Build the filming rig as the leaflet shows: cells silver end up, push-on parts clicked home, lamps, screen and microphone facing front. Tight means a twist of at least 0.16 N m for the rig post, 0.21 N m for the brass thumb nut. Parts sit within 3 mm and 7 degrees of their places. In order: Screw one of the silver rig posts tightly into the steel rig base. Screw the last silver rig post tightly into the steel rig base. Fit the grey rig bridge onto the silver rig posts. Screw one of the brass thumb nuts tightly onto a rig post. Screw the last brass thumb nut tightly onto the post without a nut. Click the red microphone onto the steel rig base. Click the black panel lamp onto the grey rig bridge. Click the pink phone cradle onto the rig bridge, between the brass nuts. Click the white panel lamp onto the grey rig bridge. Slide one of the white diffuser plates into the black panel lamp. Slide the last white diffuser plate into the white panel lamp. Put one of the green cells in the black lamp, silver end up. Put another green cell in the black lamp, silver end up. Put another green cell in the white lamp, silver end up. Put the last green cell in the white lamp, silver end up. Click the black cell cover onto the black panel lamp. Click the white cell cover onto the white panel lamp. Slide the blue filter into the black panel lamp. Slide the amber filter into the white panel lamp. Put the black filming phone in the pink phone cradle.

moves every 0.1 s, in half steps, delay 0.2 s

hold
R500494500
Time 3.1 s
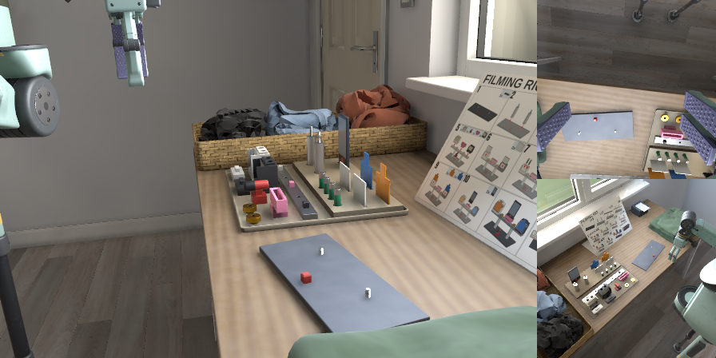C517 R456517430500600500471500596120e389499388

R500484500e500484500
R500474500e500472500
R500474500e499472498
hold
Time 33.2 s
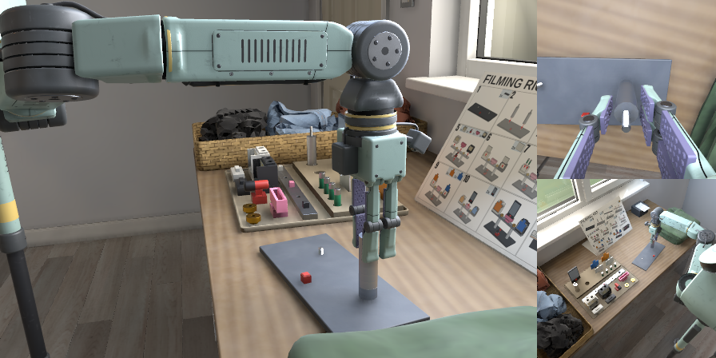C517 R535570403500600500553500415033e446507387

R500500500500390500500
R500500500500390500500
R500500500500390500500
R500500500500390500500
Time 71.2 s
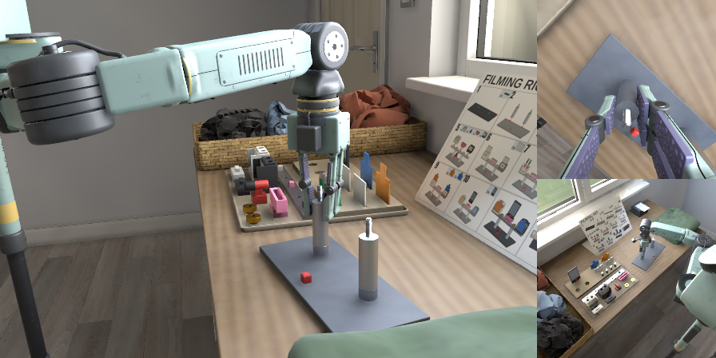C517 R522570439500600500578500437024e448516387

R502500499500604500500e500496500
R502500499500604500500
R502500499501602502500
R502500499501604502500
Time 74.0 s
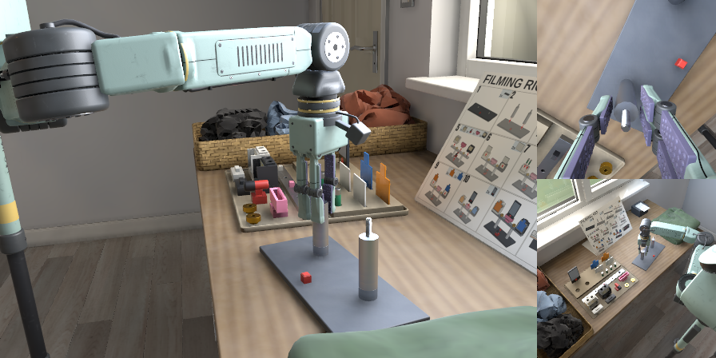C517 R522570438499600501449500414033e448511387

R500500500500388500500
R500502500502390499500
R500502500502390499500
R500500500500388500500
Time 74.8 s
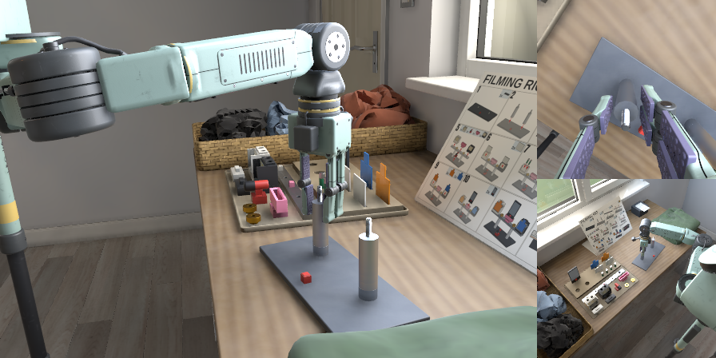C517 R522570438499600500590501456033e448516387

R500500500502388499500
R500502500500392500500
R500500500499390498500
R500500500499388498500
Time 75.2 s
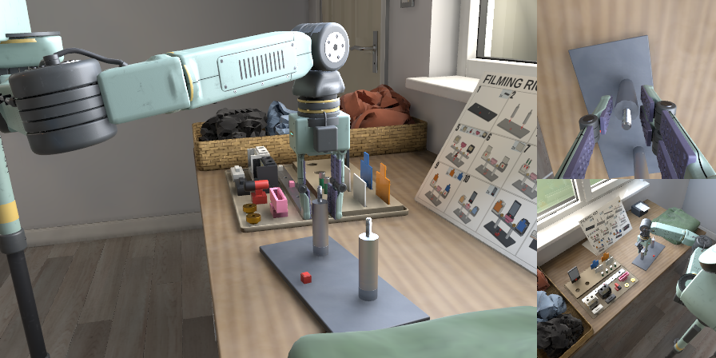C517 R522570438500600500593500536033e448519387

R500500500500388500500
R500500500500388500500
R502500499500390500500
R500500500500388500500
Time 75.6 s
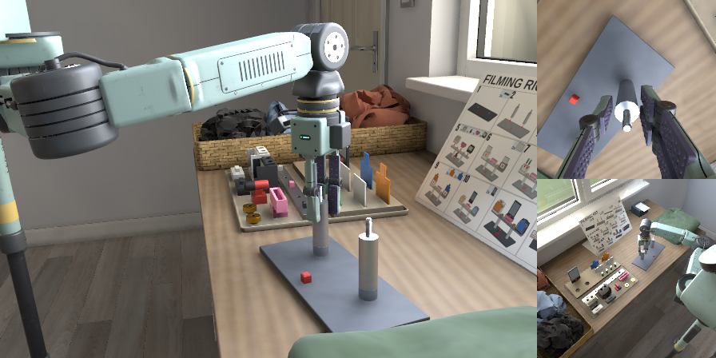C517 R522570438500600500526500597033e449520387

R500500500500396500500
R500500500500436500500
R500500500500476500500
hold
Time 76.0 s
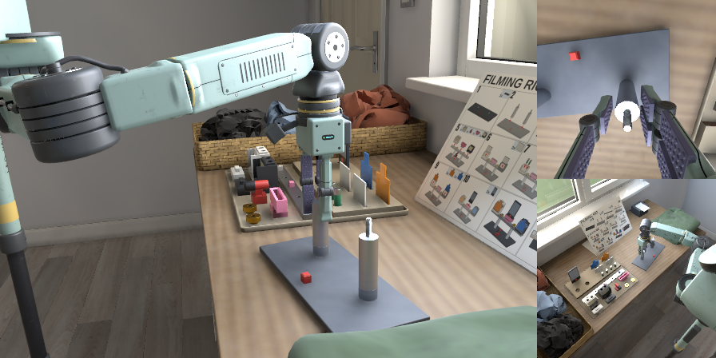C517 R522570438500600500468500595033e449521387

hold
R500500500500518500481
R500500500500538500500e500504500
R500500500500568500500
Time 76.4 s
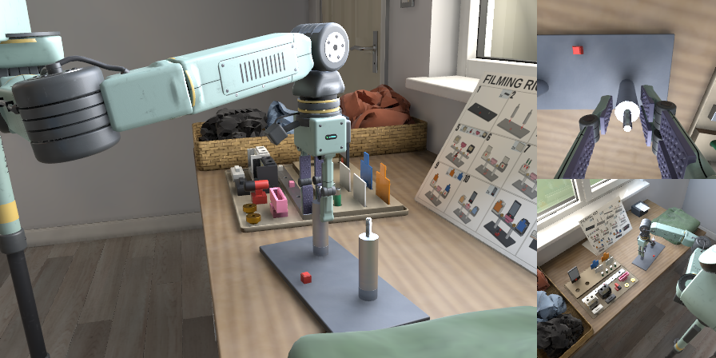C517 R522570438500600500470500596033e449521387

R500500500500592500500
R500500500500602500500
R502500499500602500500
R502500499500602500500e500496500
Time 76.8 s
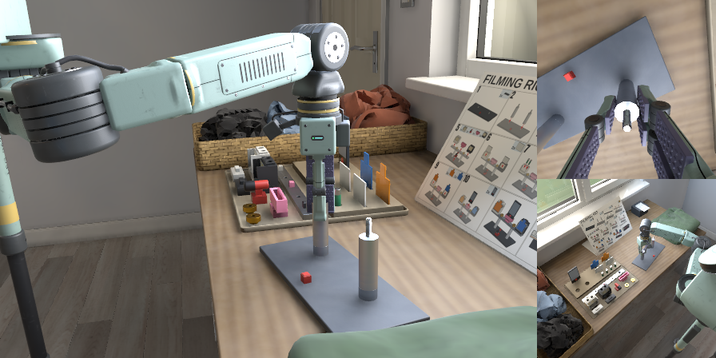C517 R522570439500600500531500595025e448520387

R502500499500606500500
R502500499498606501500
R502500499498604501500
R502500499498604501500
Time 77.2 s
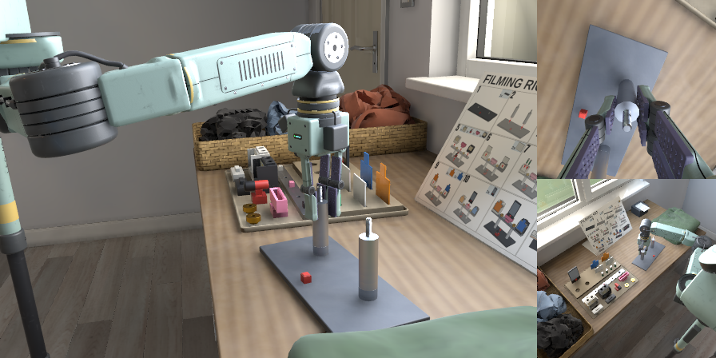C517 R522570439500600500589500546024e448519387

R502500499498604501500e500498500
R502500499498604501500
R502500499498602501500
R502500499501604502500
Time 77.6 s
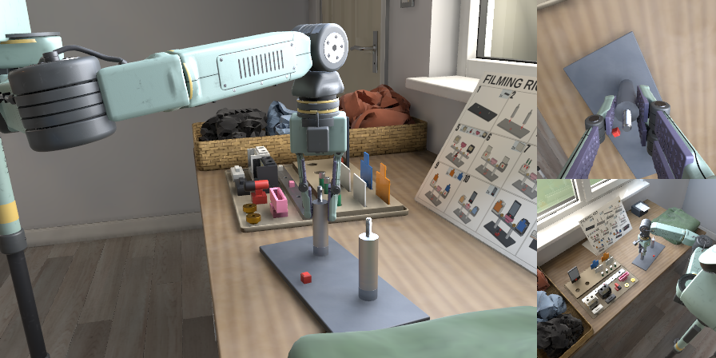C517 R522570439500600500592500462024e448518387

R502500499501604502500
R502500499500606500500
R502500499500606500500
R501500497500606500500
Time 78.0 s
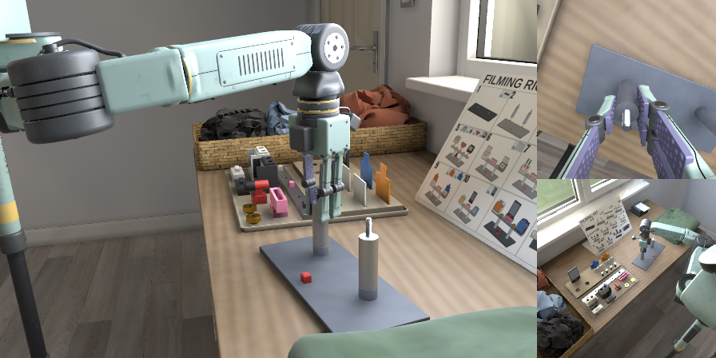C517 R522570439500600500549500413024e448515387

R501500497500604500500
R502500499501606502500
R502500499501604502500e501492502
R502500499500606500500
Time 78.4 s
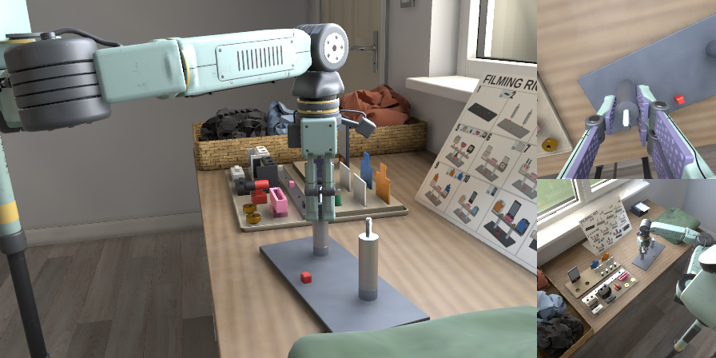C517 R522570439500600501463500407024e448512387

R499500498500604500500
R499500498498604501500
R499500498498604501500
R499500498498604501500e499488503
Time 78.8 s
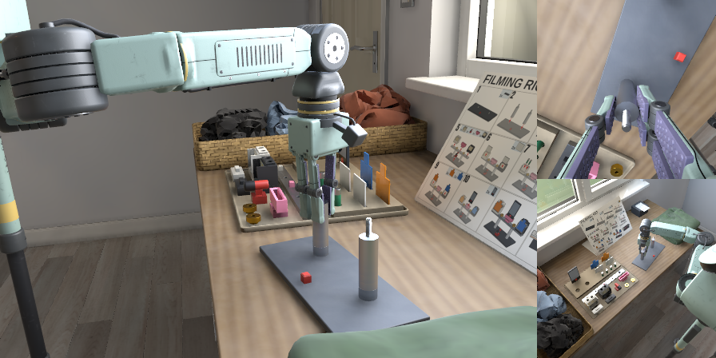C517 R522570439500600501413500450024e447510387

R500500500499604503500
R500500500501604502500
R500500500500598500500
R500500500498562501500
